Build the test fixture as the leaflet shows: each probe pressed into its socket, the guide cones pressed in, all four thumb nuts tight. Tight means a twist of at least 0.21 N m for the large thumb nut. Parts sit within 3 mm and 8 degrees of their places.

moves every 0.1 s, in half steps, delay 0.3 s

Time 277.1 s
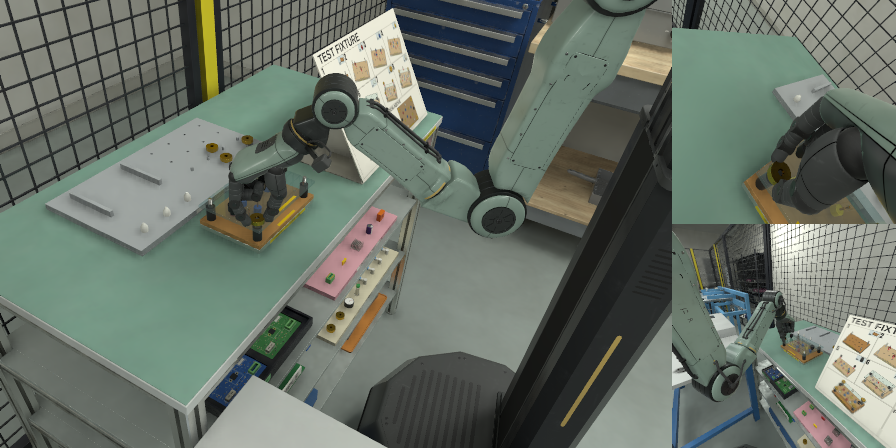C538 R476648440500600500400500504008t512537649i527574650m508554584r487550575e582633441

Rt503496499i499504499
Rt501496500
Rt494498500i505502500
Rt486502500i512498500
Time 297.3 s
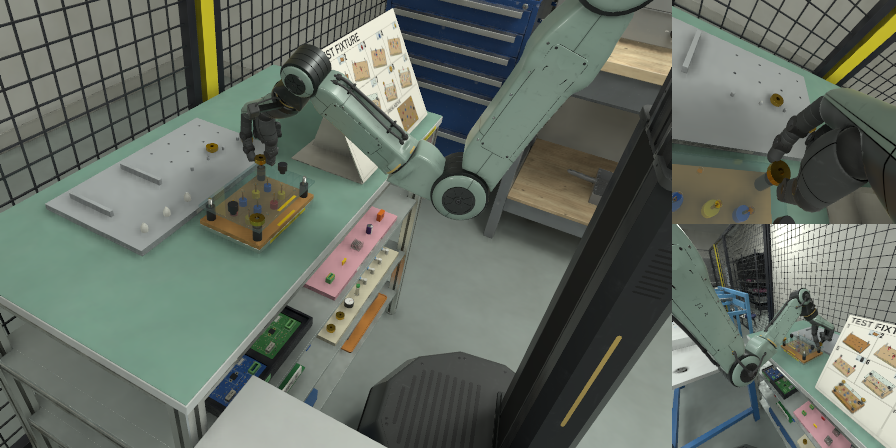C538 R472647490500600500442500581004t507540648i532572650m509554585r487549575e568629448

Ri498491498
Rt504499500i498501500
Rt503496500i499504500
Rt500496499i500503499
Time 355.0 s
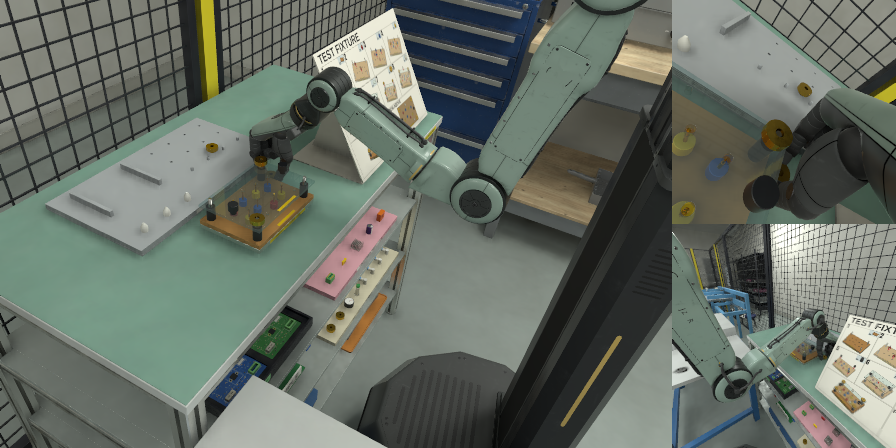C538 R477662498500600501416499554010t519535648i521575650m508552579r487549571e578632449

R514422485500488500500m500502498r500502499
R529432468500476498500
R539446456500468498500
R542462454498466498500
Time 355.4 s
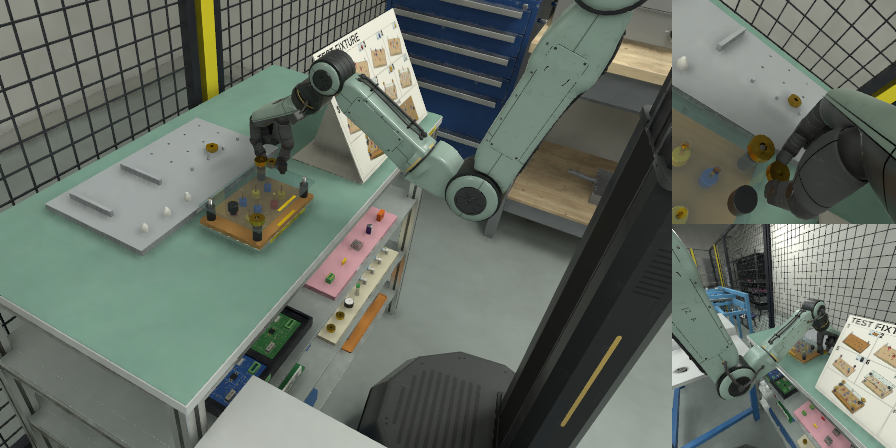C538 R477651498499600501415499552010t520535648i521575650m508553577r487550568e576631451

R544474453498464498500
R542478454500464498500
R539482454498466498500
R535486459498470498500
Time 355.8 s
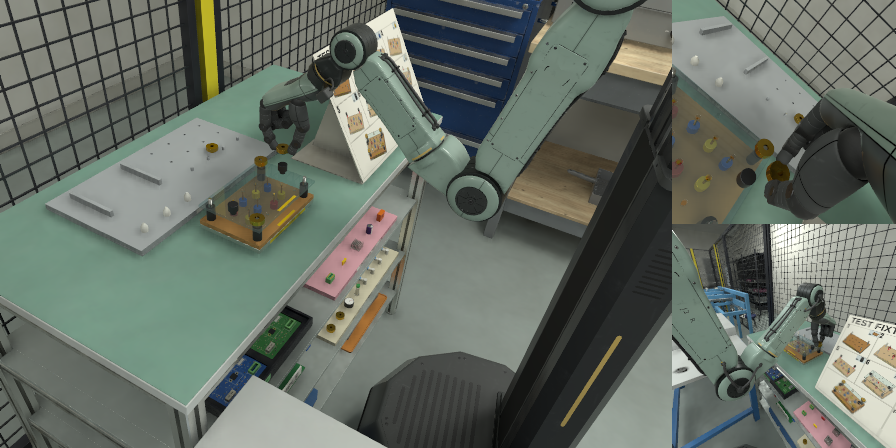C538 R485639489499600501406499533011t520535648i521575650m508555575r487552567e578631450

R529496470498476498500
R519508480498486498500
R508510490500492498500
R501506496
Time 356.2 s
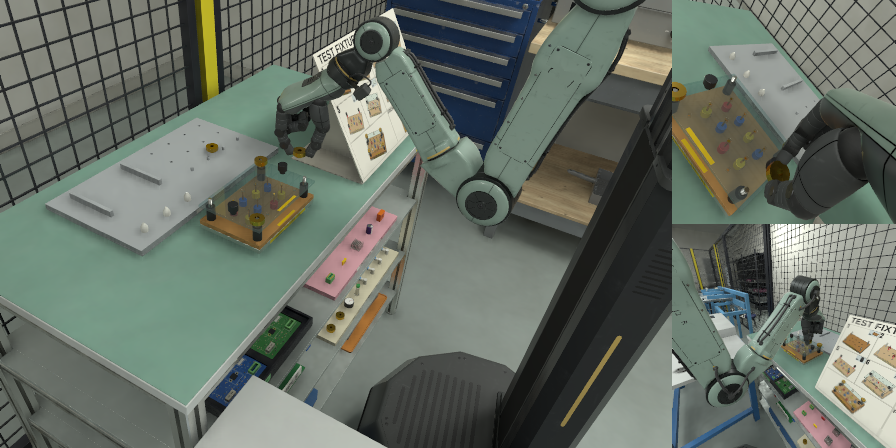C538 R494635480499600501400499508011t520535648i521575650m508555575r487552567e582632449

hold
R500500500498500500500
hold
hold
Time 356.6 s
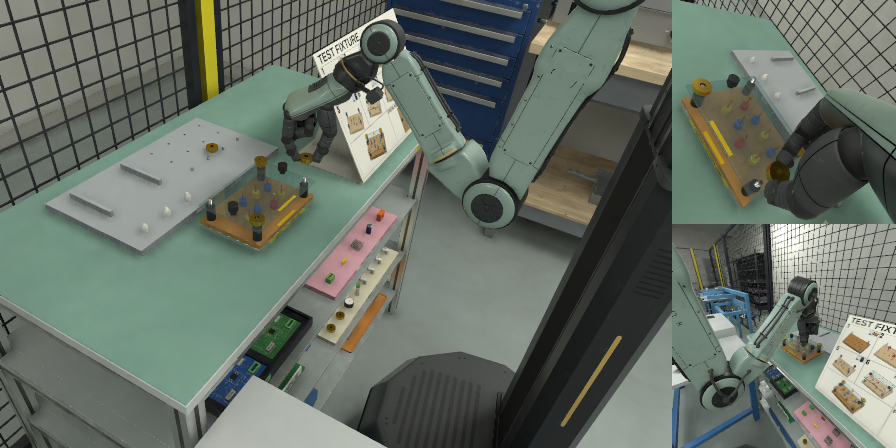C538 R496636477500600501400500501011t520535648i521575650m508555575r487552567e584633448

R500520500
R500538500
R500538498
R500528500
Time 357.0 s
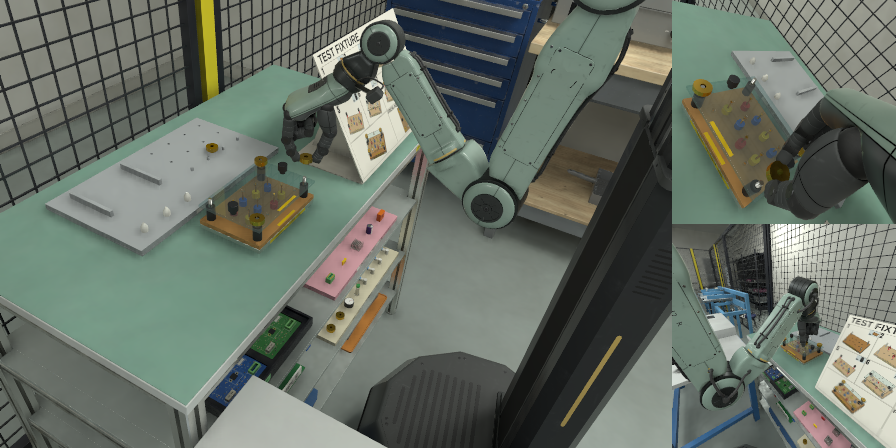C538 R496636477500600500400500501011t520535648i521575650m508555575r487552567e584633448

R500520500
R500514500
R500510500
R502510500
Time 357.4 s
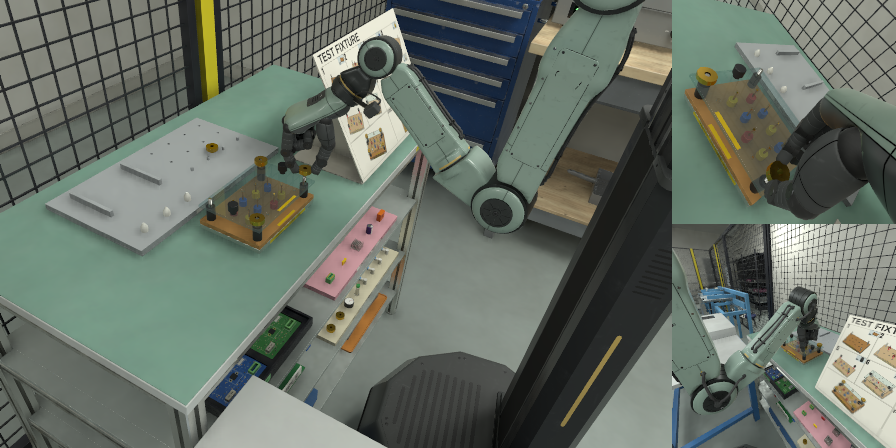C538 R496643477500600500400500501011t520535648i521575650m508555575r487552567e588633445

hold
hold
hold
Rt501503499i501497499m500500501r500500501
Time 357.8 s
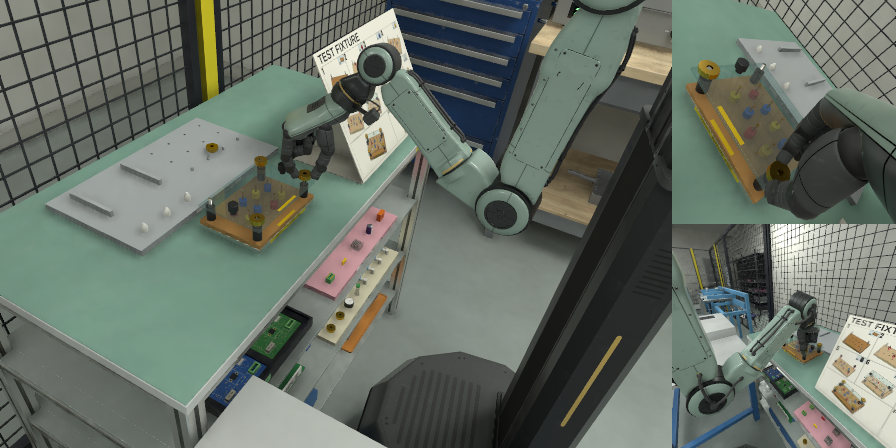C538 R496647477500600500400500501011t520535648i521575650m508555575r487552567e590633444

Rt500496500i500504500m500500503r500499502
Rt498495500i502504500r500499503
Rt492498500i507502500m500500503r500499503
Rt486503500i513497500m500499503r500500503
Rt484508500i514492500r500500502
Rt490509500i510491500m500500502
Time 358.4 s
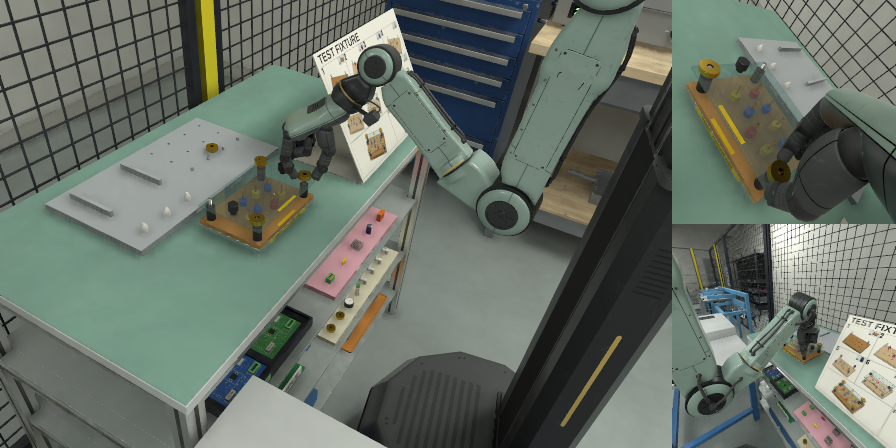C538 R496647477500600500400500501015t519533648i522579650m508555578r487551569e590633444

Rt498509500i503492499r500500501
Rt505509499i496491498m500500501
Rt508509499i494491498m500500501r500500501
Rt508505500i495494499
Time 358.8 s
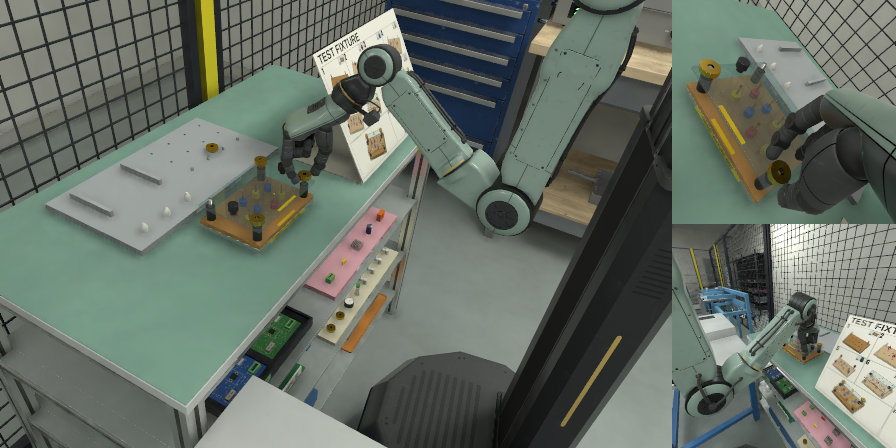C538 R496647477500600500400500501006t502538648i538573650m508554581r487551572e590633444

Rt508505500i496495498m500500501
Rt509504499i495495497r500500501
Rt510504499i494496498
Rt512504498i493496497
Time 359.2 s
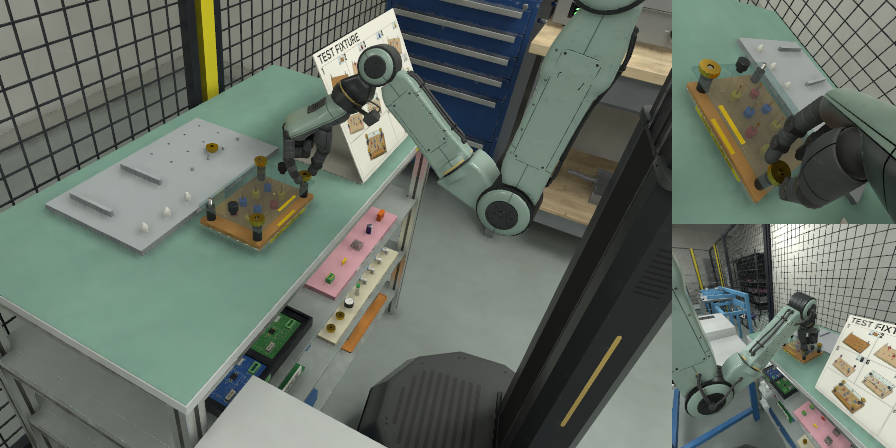C538 R496647477500600500400500501000t504542648i536569650m508554582r487551573e590633444

R500500500t513505498i493495497
Rt513506498i493494497
Rt512508498i494492498m500500501
Rt509509498
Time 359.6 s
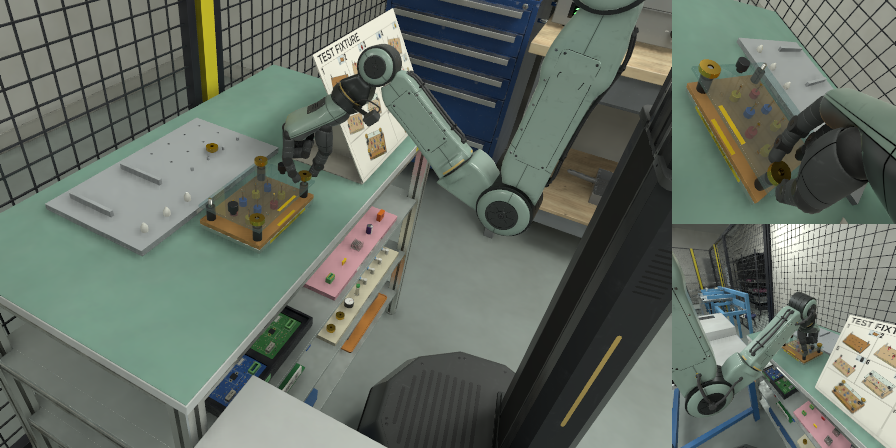C538 R496647477500600500400500500006t508538648i531573650m508554583r487551574e590633444

Rt504500500i498500500
Rt502497499i499503499
Rt500496499i499504499
Rt495498500i504502500
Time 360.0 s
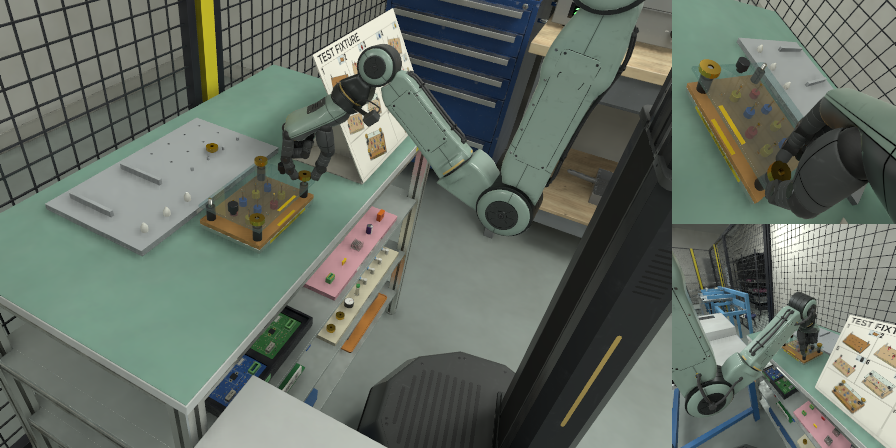C538 R496647477500600500400500500012t520535649i521577650m508554583r487551574e590633444

Rt487501500i511498500
Rt483507500i516493500
Rt485509500i514491500
Rt494509500i506492500
